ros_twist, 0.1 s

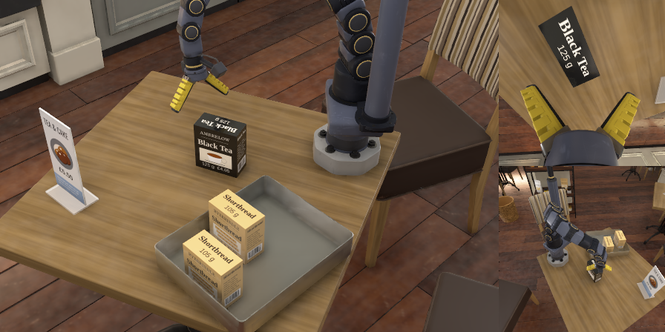R 350 29 913, -13 18 -97, 80 60 1, 88. Camera 194 1267 1776, 3 -76 -65, -100 -4 1

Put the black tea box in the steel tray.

twist: {linear: {x: -0.045, y: 0.043, z: 0.022}, angular: {x: -0.18, y: -0.20, z: 0.86}}
gripper: {position: 0.088}
